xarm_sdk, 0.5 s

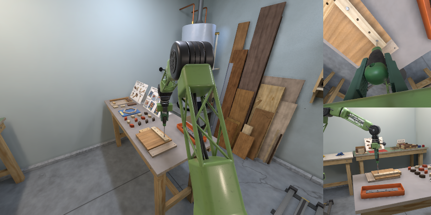R 884 -6 202, 0 0 -100, -9 -100 0, 32. Base. Camera 31 178 670, 91 -17 -38, -19 -98 0
arm.set_servo_cartesian([883.8, -5.6, 201.9, 180.0, 0.0, -4.9])
arm.set_gripper_position(265)
base.move(0.0, 0.0, 0.0)

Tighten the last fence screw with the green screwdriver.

arm.set_servo_cartesian([883.7, -5.6, 200.8, 180.0, -0.1, -50.9])
arm.set_gripper_position(187)
base.move(0.1, -0.2, 0.0)
